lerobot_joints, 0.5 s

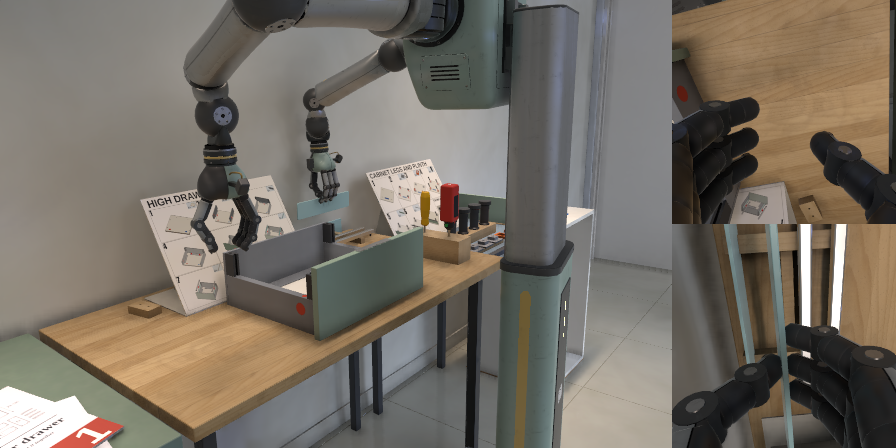R joints 84 29 -117 54 -64 15 -50, 621 -322 162, -6 2 -100, -98 18 6, 0, tips 0 -9 145, 23 8 146, 0 8 146, -23 8 146. L joints 94 86 -114 119 -72 -9 3, 362 443 240, 1 0 -100, 48 87 0, 36, tips 0 28 145, 23 -26 146, 0 -26 146, -23 -26 146. Torso joints 912. Base. Camera -337 1220 521, 50 -83 -24, -86 -50 -4
{"right_j1.pos": 83.5, "right_j2.pos": 29.2, "right_j3.pos": -117.3, "right_j4.pos": 54.4, "right_j5.pos": -63.9, "right_j6.pos": 14.8, "right_j7.pos": -50.3, "right_grip.pos": 0, "right_thumb_x.pos": 0.0, "right_thumb_y.pos": -8.8, "right_thumb_z.pos": 144.5, "right_index_x.pos": 23.0, "right_index_y.pos": 8.3, "right_index_z.pos": 146.1, "right_middle_x.pos": 0.0, "right_middle_y.pos": 7.9, "right_middle_z.pos": 146.3, "right_ring_x.pos": -23.0, "right_ring_y.pos": 8.0, "right_ring_z.pos": 146.2, "left_j1.pos": 94.2, "left_j2.pos": 85.7, "left_j3.pos": -113.6, "left_j4.pos": 119.0, "left_j5.pos": -72.3, "left_j6.pos": -9.3, "left_j7.pos": 2.8, "left_grip.pos": 29, "left_thumb_x.pos": 0.0, "left_thumb_y.pos": 28.0, "left_thumb_z.pos": 145.2, "left_index_x.pos": 23.0, "left_index_y.pos": -25.7, "left_index_z.pos": 146.3, "left_middle_x.pos": 0.0, "left_middle_y.pos": -25.6, "left_middle_z.pos": 146.5, "left_ring_x.pos": -23.0, "left_ring_y.pos": -25.8, "left_ring_z.pos": 146.5, "t1.pos": 912.0, "forward.pos": 0.0, "left.pos": 0.0, "turn_left.pos": 0.0}

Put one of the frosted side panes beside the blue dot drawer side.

{"right_j1.pos": 92.8, "right_j2.pos": 34.4, "right_j3.pos": -121.1, "right_j4.pos": 84.2, "right_j5.pos": -64.8, "right_j6.pos": 7.1, "right_j7.pos": -63.1, "right_grip.pos": 0, "right_thumb_x.pos": 0.0, "right_thumb_y.pos": 3.4, "right_thumb_z.pos": 139.0, "right_index_x.pos": 23.0, "right_index_y.pos": 2.8, "right_index_z.pos": 143.6, "right_middle_x.pos": 0.0, "right_middle_y.pos": 0.7, "right_middle_z.pos": 143.3, "right_ring_x.pos": -23.0, "right_ring_y.pos": 2.6, "right_ring_z.pos": 143.8, "left_j1.pos": 94.1, "left_j2.pos": 85.6, "left_j3.pos": -113.7, "left_j4.pos": 118.8, "left_j5.pos": -72.0, "left_j6.pos": -9.4, "left_j7.pos": 2.7, "left_grip.pos": 29, "left_thumb_x.pos": 0.0, "left_thumb_y.pos": 28.2, "left_thumb_z.pos": 145.1, "left_index_x.pos": 23.0, "left_index_y.pos": -25.8, "left_index_z.pos": 146.2, "left_middle_x.pos": 0.0, "left_middle_y.pos": -25.7, "left_middle_z.pos": 146.3, "left_ring_x.pos": -23.0, "left_ring_y.pos": -25.9, "left_ring_z.pos": 146.4, "t1.pos": 913.4, "forward.pos": 0.0, "left.pos": 0.0, "turn_left.pos": 0.0}
